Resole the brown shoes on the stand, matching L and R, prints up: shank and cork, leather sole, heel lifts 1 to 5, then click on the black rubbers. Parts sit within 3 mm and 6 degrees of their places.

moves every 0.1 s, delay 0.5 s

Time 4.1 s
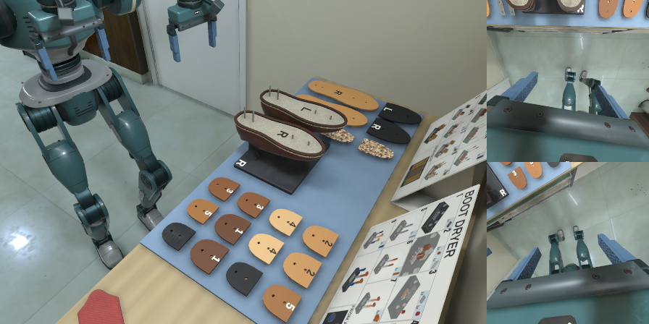C545 R413604426500600500426500433110e342560401 L468622478499600501426500432110e484578551

hold
B501501500
B504505498
B508510496
B512515495
B515519494
B518524492
B521528491
B523530490
B526532489
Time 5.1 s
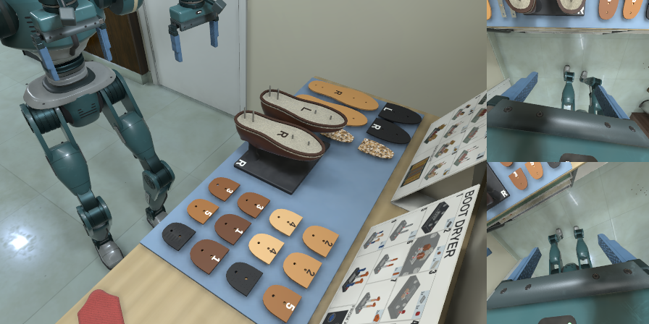C545 R416604426500600500425500434110e346560401 L471622477499600501426500433110e489578550

B527534488
B528536488
B529537488
B529536488
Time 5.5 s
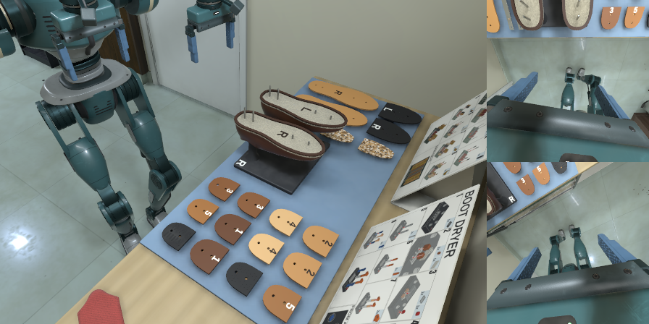C545 R427604426500600500424500435110e358560403 L484622476499600501424500435110e504578547

B528535488
B526534488
B525532489
B523530490
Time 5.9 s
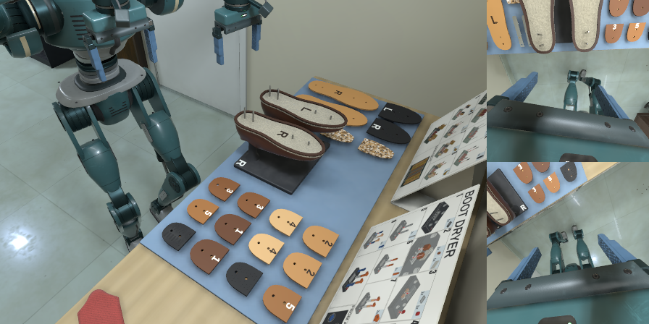C545 R443604425500600500421500438110e373560404 L502622472499600501422500438110e525578543

B521526491
B517522492
B514518494
B510514496
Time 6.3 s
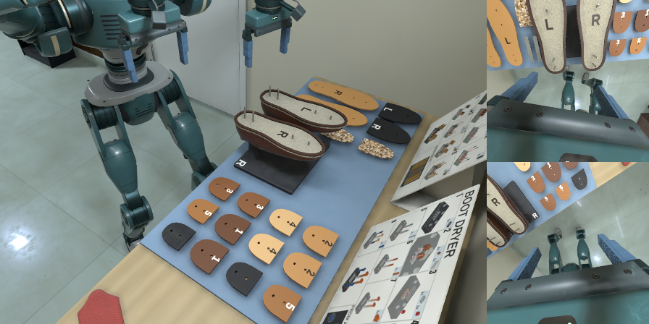C545 R459604423500600501419500441110e388560405 L519622468499600501420500441110e545578539

B507509497
hold
hold
hold
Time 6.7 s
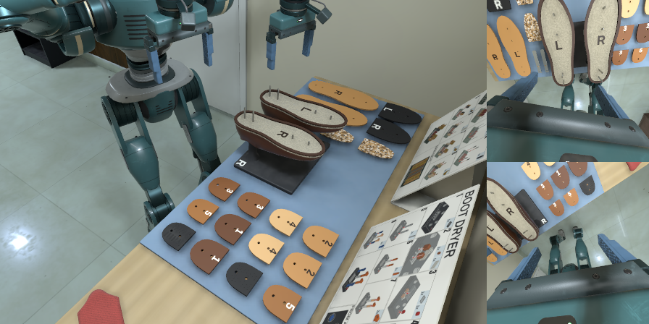C545 R471604421500600501418500443110e399560405 L532623465499600501418500443110e558578535

hold
hold
hold
hold
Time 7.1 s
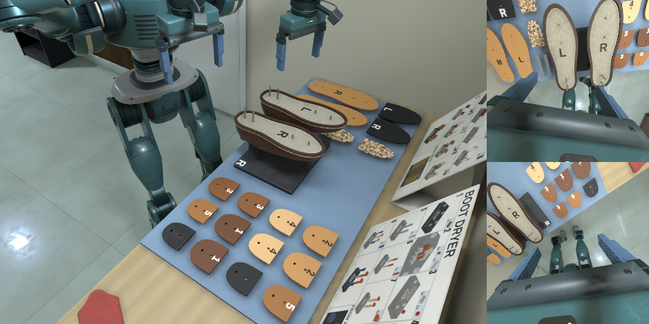C545 R475604421500600501417500444110e401560405 L536623464499600501418500443110e561578534

R489500499 L500495502500500500460
R477500497 L501491504500500500460
R466500495 L503498510500500500460
R460500495 L505511516500499500460
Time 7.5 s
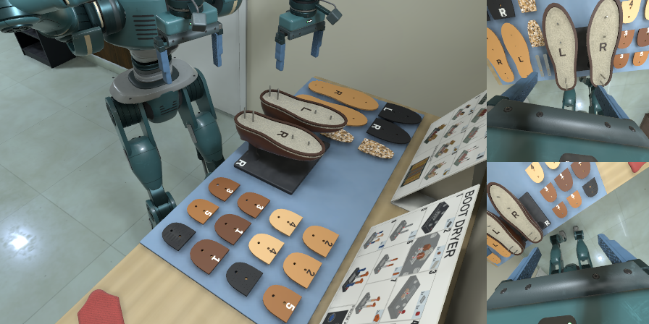C545 R474604421500600500417500444110e401560405 L536622464499600501418500443110e561578534

R456500495 L509524524500497500460
R456500494e456508501 L511532529500495500460
R457500494e458508504 L511537532500494500460
R460500495e461510505 L511539533500492500465
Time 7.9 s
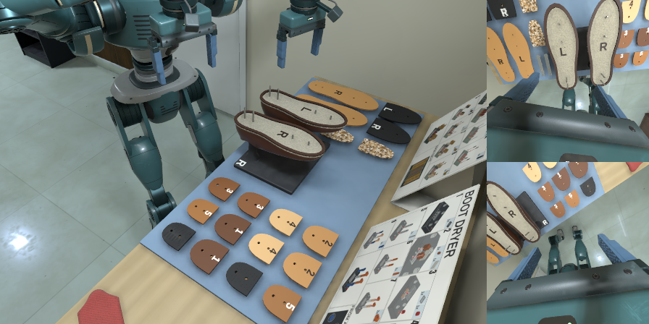C545 R468604420500600500417500444110e392561404 L536620465499600501418500443096e561578536

R466501496 L512540534500491499500
R473501497 L512540534500491499500
R481500498 L512541533500491500500
R488499498 L510542529500491500500
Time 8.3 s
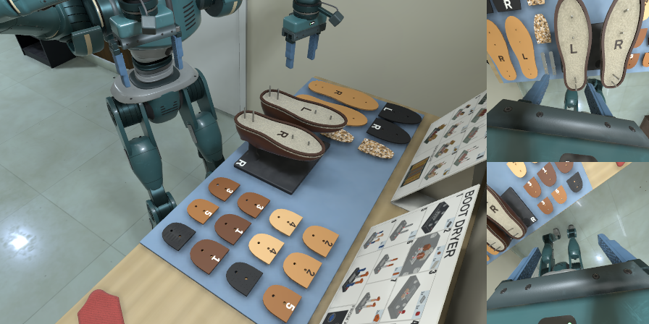C545 R449604418500600501417501444110e373565404 L540632476499600500421500439060e562585550

R494500499 L507545520500491499500
L503549511500491500500
L499547502500493500500
R501500499 L497544496500495500500
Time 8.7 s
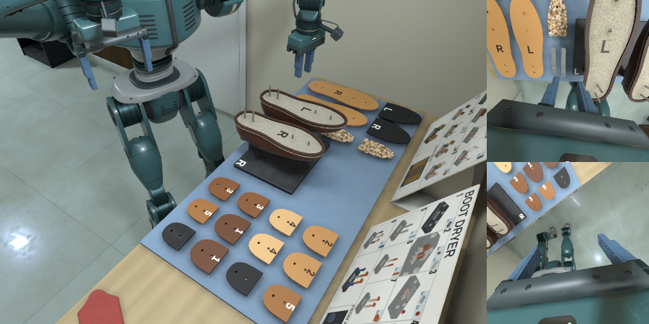C545 R435604417500600501417501444110e362569407 L545649491500600500429500429029e558594567

L497536494
L497529495500499499500e508501484
L498521496e505501488
L499513497499500500500e503501492
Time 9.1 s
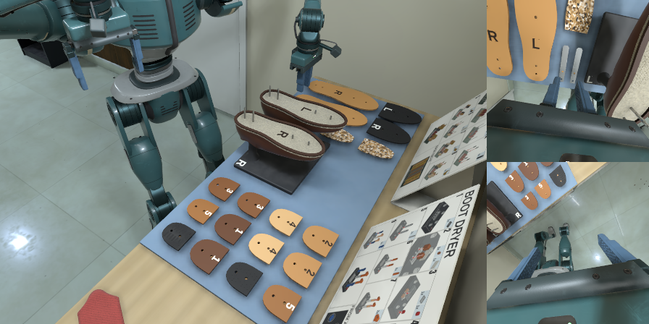C545 R432604416500600501417500444110e360570407 L548669499500600500440500420029e556597571

L499508499e501501496
L500504499e501500498
Le500501499
hold
